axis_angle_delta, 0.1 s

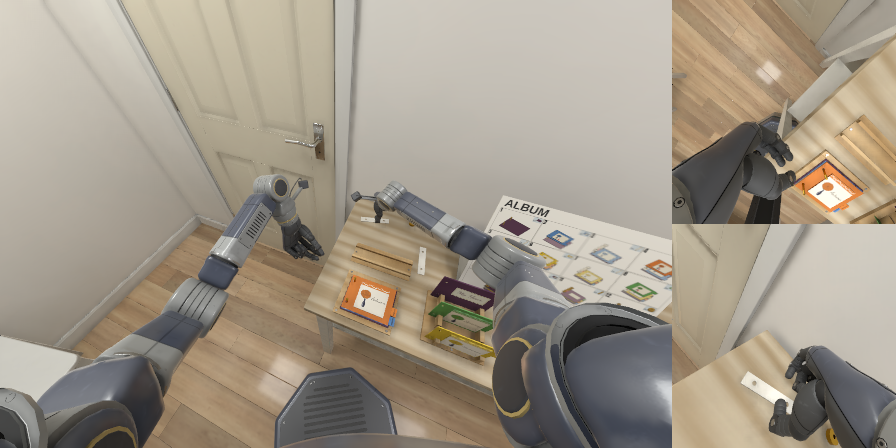R 659 -238 32, 0 0 -100, 97 -23 0, 19, tips 17 23 107, 17 71 108, 6 43 74, -10 40 66, -21 38 59. L 473 -3 100, -57 -66 -49, -25 -42 87, 12, tips 15 -33 124, 23 -60 125, 6 -60 126, -10 -40 66, -22 -39 60. Base. Camera 111 -11 675, 63 -8 -77, -13 -99 0

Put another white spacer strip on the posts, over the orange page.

right position: -0.2 0.1 -2.3; gripper: 1.8; thumb: 0.0 0.0 0.0; index: -0.1 0.0 0.0; middle: 0.0 0.0 -0.1; ring: 0.0 0.0 -0.1; little: 0.1 0.0 -0.1
left position: 0.0 0.0 0.0; gripper: 1.2; index: 0.0 0.0 0.0; middle: 0.0 0.1 0.0; ring: 0.0 0.0 0.0; little: 0.0 0.0 0.0
base: 0.0 0.0 0.0
